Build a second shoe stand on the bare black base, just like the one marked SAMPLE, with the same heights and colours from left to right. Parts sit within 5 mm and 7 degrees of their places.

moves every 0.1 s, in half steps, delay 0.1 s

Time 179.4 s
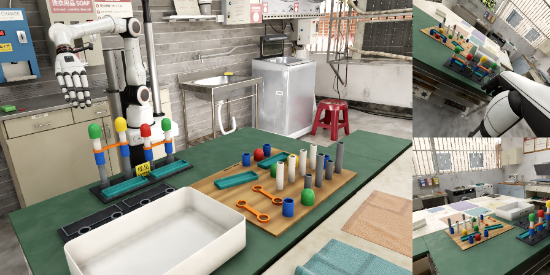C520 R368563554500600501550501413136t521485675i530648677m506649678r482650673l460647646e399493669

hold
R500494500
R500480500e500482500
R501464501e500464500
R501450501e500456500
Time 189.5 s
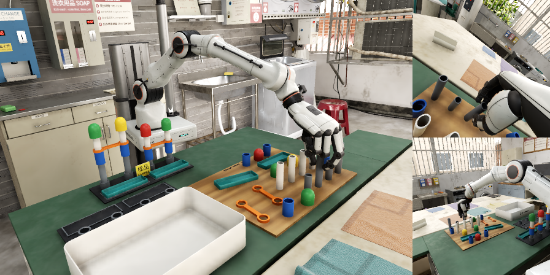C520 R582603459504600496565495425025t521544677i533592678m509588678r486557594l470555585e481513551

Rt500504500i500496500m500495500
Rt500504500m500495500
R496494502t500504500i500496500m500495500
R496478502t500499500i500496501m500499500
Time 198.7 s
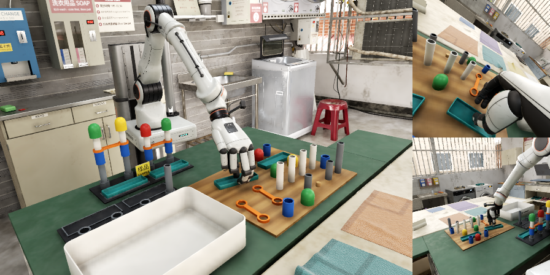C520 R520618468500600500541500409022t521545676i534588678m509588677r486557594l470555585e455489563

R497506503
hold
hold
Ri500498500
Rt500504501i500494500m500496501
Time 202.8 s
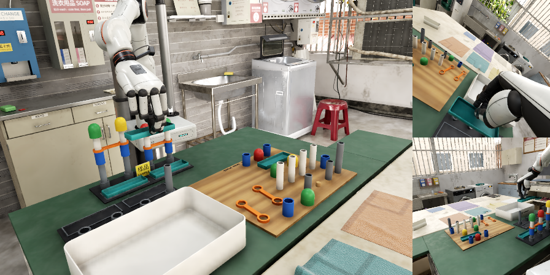C520 R455572456501600502565501424000t521558676i533576678m509576677r485561579l469559572e428479577

R470602494
R476608497499498501500
R484604499
R492600500
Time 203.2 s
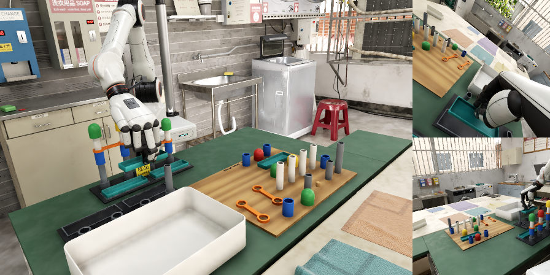C520 R450595455501600502567501426000t521558676i533576678m509576677r485561579l469559572e427482567

R494592500
R497574503
R499552501
R499530501
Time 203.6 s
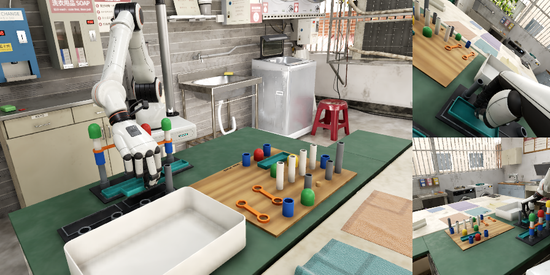C520 R449611455500600502567501426000t521558676i533576678m509576677r485561579l469559572e426486559

hold
hold
hold
R501498501500498500500
R501500501
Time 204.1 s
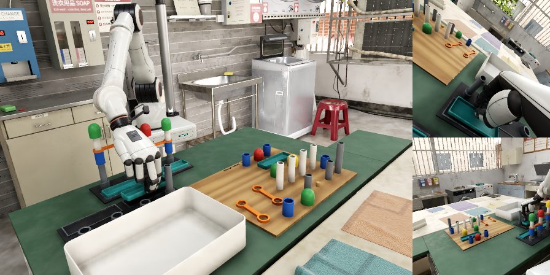C520 R449613455500600502567501426000t521558676i533576678m509576677r485561579l469559572e426486558

R502510504500500497500
R502516507501502496500
R500516506
R500512503
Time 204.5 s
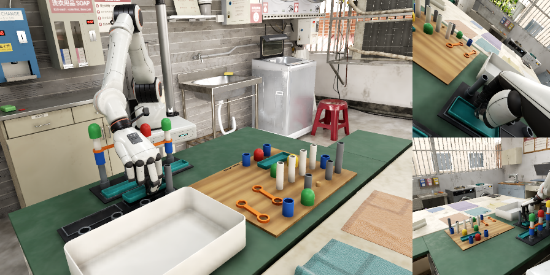C520 R450616455502600502567500425000t521558676i533576678m509576677r485561579l469559572e426487557

R499512501
R499510501
hold
R500502503
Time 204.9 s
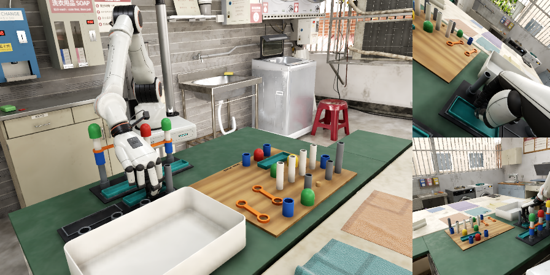C520 R449618455502600502567500425000t521557676i533576678m509576677r485561579l469559572e426488555

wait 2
R500500503t501514495i499492497m499493497
R500498503t500503499i500498499m500498499
Rt500499500i500501500m500501500
R500498500t500499500i499502500m500502500
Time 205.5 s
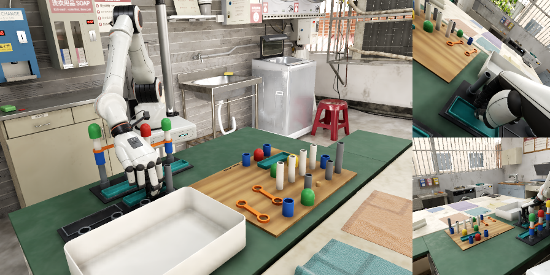C520 R450618456502600502567500425000t521556676i534577678m509577677r485561579l469559572e426488556

Rt500499500i499502500m500502500
R499496501t500498500i500502500m500502500
R500496503t500493500i500507500m500506500r500499502l500499502
R500492503t500487500i500512500m500512500r500500505l500500505
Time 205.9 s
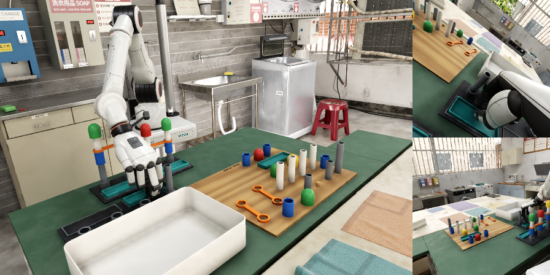C520 R449618455502600502567500425007t521552676i533581678m509581677r485561580l468559573e426488556

R500466503t501484500i500516500m500516500r500498505l501498505
R500434503t501484500i501516500m500516500r500497509l502497508
R501406501
R503394503m500505501r500501504l500500502
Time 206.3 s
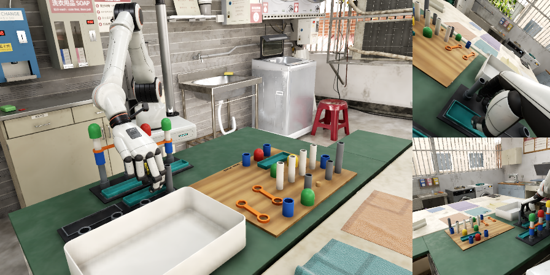C520 R450606456502600502567500425045t522533676i534600678m509600677r486557590l470556582e426484562

R503388503i500501500r500500503l500500502
R504390504
R509386502
R513388504r500499501l501500501
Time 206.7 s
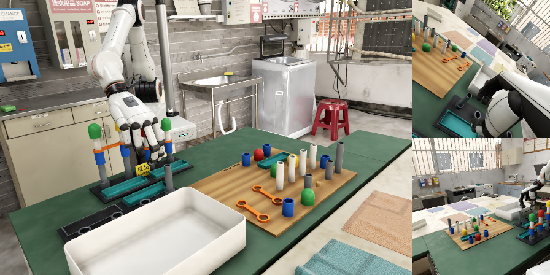C520 R451582456502600502567500425048t521532676i534601678m509601678r486558593l469556584e427480573

R517388505
R520392505
R527394506
R533394509501498499500
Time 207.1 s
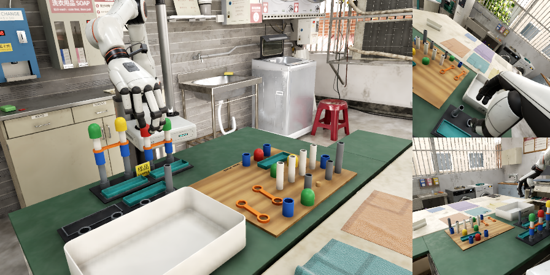C520 R455559456502600502567500425048t522532676i534601678m509601678r486557594l470556584e428478579

R546400509
R560408512
R577434517
R591460519499498499500
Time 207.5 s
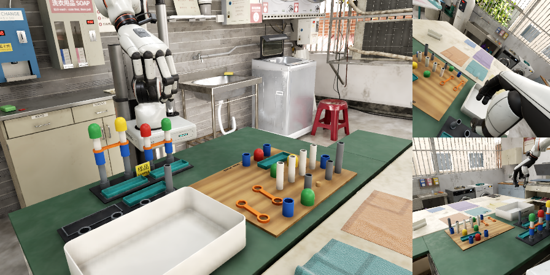C520 R468540458502600502567500426048t522532676i534601678m509601678r486557594l470556584e430477582

R603494518
R603518518
R601534520499498499500
R600536521
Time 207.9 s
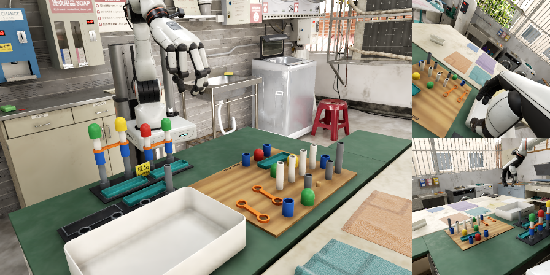C520 R491542462502600502568500427048t522532676i534601678m509601678r486557594l470556584e434478581

R600536518497498497500
R600538518
R599540520
R599538520497498497500
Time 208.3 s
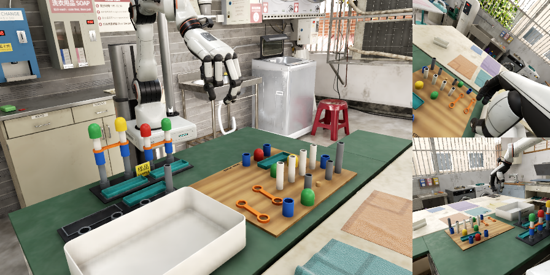C520 R513550465502600501568500427048t522532676i534601678m509601678r486557594l470556584e439479578

R601536520
R601536520498498496500
R600538518498498496500
R600538518497498497500
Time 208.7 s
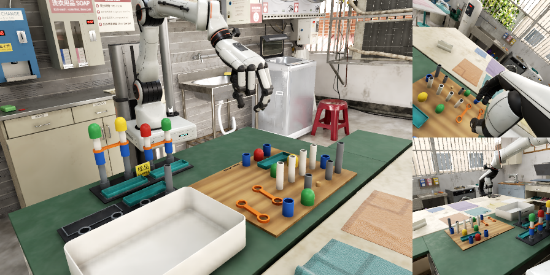C520 R535558469502600500569499428048t522532676i534601678m509601678r486557594l470556584e447482573

R599538520
R599536520497498497500
R600536518
R600538518498498496500
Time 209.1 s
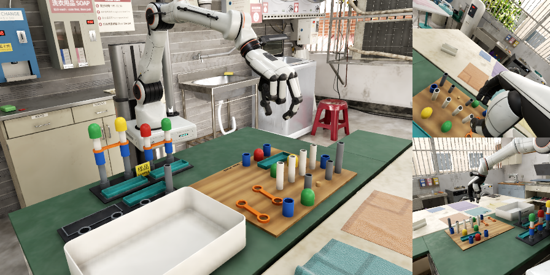C520 R557566472502600499570498429048t522532676i534601678m509601678r486557594l470556584e458487568

R601538520497498494500
R600538518
R598536517
R598538517497498497500
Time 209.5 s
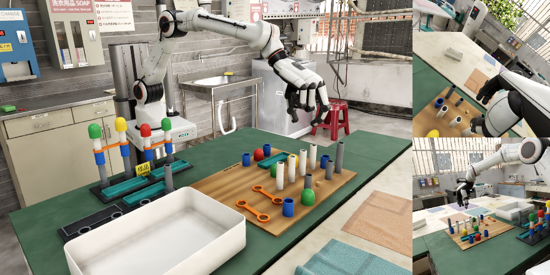C520 R579575476503600498571497429048t522532676i534601678m509601678r486557594l470556584e472497564

R598538517
R596536517
R587538515
R573542512
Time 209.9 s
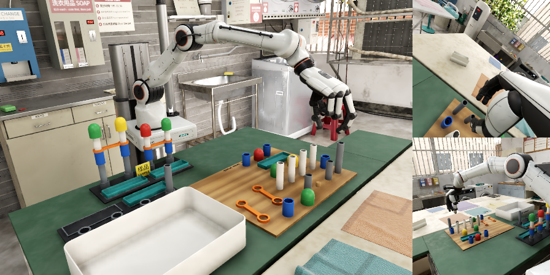C520 R600583480503600498571496430048t522532676i534601678m509601678r486557594l470556584e486511560

R543544507
R516540501
R501522499
R497506500
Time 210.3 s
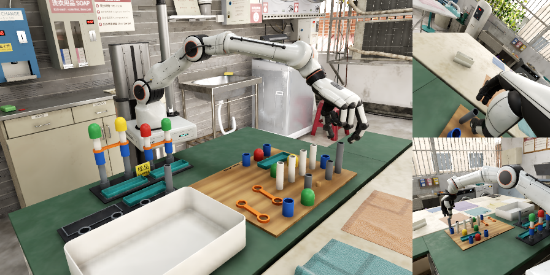C520 R607592480503600497571496430048t522532676i534601678m509601678r486557594l470556584e491518559

hold
hold
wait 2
R496498499
hold
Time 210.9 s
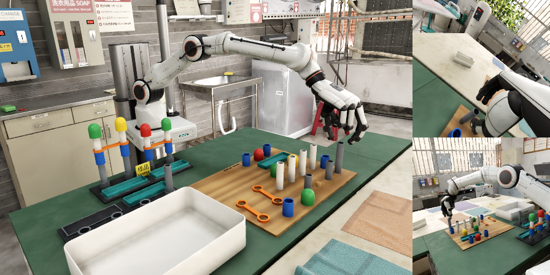C520 R607592480504600497571495430048t522532676i534601678m509601678r486557594l470556584e491517559

hold
hold
R496522502t500504500i500495500m500494500
R496544502
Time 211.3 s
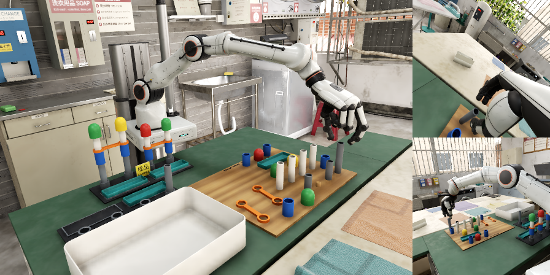C520 R606593480504600497571495430046t522533676i534600678m509600678r486557594l470556584e491517559

R496552502t500504500i500495500m500494499
R496540502t500503500i500495500m500494499
R497520500t500503500i500495500m500495500
R499504501t500503500i500495500m500496500
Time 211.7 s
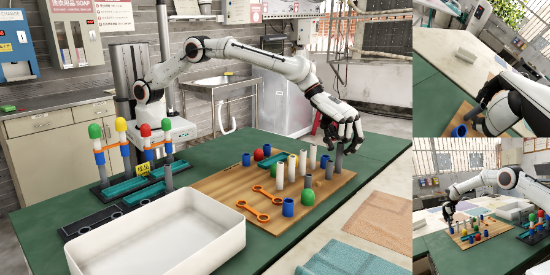C520 R606602480504600497571495430033t522537676i534592678m509591678r486557594l470556584e491519559

R499498501t499503500i500495500m500496500
Rt499503500i500495500m500495500
Rt500504500i500495500
Rt500504500i500495500m500496500
